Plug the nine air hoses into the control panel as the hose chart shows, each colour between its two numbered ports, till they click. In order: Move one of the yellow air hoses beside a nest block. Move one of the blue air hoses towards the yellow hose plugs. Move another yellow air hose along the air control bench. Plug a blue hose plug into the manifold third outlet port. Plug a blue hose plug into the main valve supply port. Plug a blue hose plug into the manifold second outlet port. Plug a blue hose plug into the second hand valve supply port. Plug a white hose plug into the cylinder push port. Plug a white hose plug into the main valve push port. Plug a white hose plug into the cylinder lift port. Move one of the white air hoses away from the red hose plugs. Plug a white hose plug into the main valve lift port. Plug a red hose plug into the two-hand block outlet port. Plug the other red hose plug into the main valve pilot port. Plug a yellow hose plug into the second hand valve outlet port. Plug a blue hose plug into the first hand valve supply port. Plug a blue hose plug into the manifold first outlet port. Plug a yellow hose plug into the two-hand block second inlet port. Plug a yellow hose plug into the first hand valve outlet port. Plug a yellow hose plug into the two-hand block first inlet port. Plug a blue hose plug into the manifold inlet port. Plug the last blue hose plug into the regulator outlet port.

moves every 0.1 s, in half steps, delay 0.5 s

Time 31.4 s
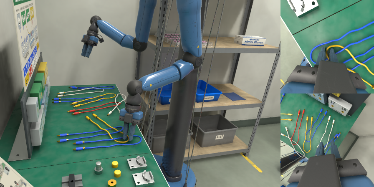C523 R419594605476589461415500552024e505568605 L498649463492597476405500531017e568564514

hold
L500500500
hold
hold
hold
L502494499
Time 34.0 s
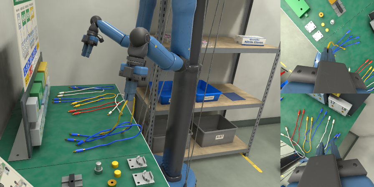C523 R419594605476589461415500552024e505568605 L497588442487596476416502553005e552567510

L500500500
hold
hold
hold
hold
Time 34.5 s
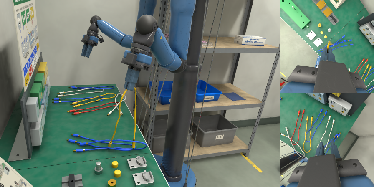C523 R419594605476589461415500552024e505568605 L496577438479593471419500559005e548568507

hold
hold
hold
hold
hold
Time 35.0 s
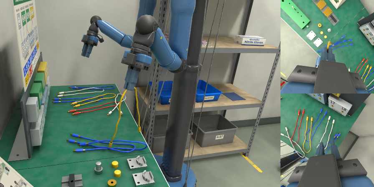C523 R419594605476589461415500552024e505568605 L496577438479593471419500559005e548568507

hold
hold
hold
hold
hold
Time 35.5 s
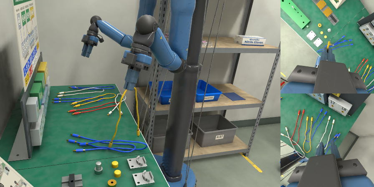C523 R419594605476589461415500552024e505568605 L496577438479593471419500559005e548568507

hold
hold
hold
hold
hold
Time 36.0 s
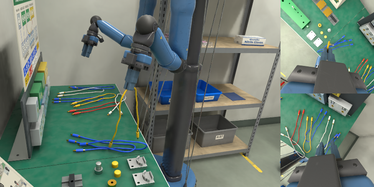C523 R419594605476589461415500552024e505568605 L496577438479593471419500559005e548568507

hold
hold
hold
hold
hold
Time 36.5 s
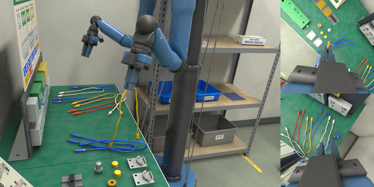C523 R419594605476589461415500552024e505568605 L496577438479593471419500559005e548568507

hold
hold
L498496497503500508500
L495492494507500515500
L494490489513500523500
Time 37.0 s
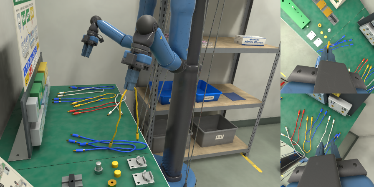C523 R419594605476589461415500552024e505568605 L496577438479593471419500559005e548568507

L493488488516500530500
L493486488518498532500
L492486486518498532500
L492488486519498533500
L491488489519498533500
L491486489518498532500
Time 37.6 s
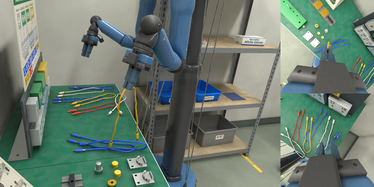C523 R419594605476589461415500552024e505568605 L495576436469592477420488559005e547568506

L492484486515496532500
L489474483512494528500
L488464482505494522500
L490466485494494505500
L493480491487496493500
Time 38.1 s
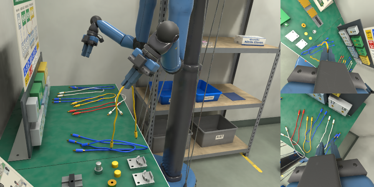C523 R419594605476589461415500552024e505568605 L493573433441581492428453552005e544568503

L495508497491500492500
L498534501499502493500
L500544500503504495500
L502546499505504496500
L502546499505502496500
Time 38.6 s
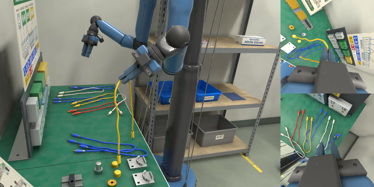C523 R419594605476589461415500552024e505568605 L490565428427568493437437546005e543568499

L500546500505502496500
L501544502505504496500
L501544502503504498500
L500544500503504498500
L502544499505504496500
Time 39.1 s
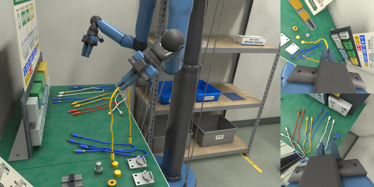C523 R419594605476589461415500552024e505568605 L489573428431572494435441548005e543568501

L502544499505504496500
L500546500505504496500
L500546500505504496500
L500544500503504498500
L500540500503502498500
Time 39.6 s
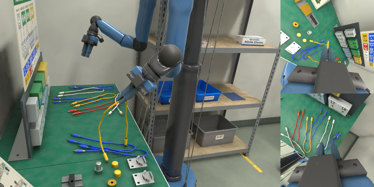C523 R419594605476589461415500552024e505568605 L489586428432574499435441548005e544568503

L501534502502502496500
L501520502
L500506500
hold
hold
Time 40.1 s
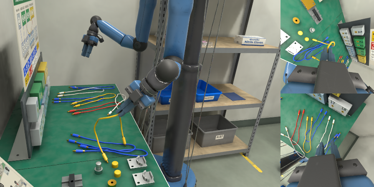C523 R419594605476589461415500552024e505568605 L489599428435576505435441548005e543568502

hold
hold
hold
hold
hold
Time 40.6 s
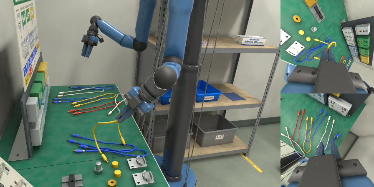C523 R419594605476589461415500552024e505568605 L489604428436577506435442548005e543568502

hold
hold
hold
hold
hold
hold
